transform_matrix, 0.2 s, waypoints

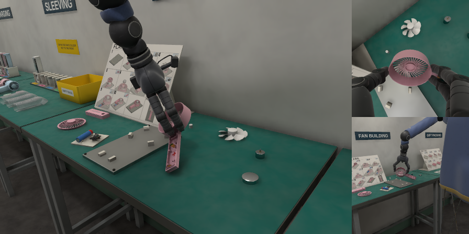R 747 161 100, 39 -1 -92, -44 -88 -18, 97, tips 0 -62 177, 15 57 178, -15 57 178. Base. Camera 359 -445 376, 52 78 -36, 81 -58 -7
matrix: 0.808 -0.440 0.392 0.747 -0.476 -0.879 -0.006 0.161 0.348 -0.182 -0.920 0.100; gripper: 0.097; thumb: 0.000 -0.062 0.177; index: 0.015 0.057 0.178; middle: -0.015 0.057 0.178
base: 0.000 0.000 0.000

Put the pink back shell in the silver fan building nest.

matrix: 0.798 -0.538 0.272 0.744 -0.568 -0.823 0.037 0.173 0.204 -0.184 -0.961 0.100; gripper: 0.082; thumb: 0.000 -0.053 0.177; index: 0.015 0.048 0.178; middle: -0.015 0.049 0.178
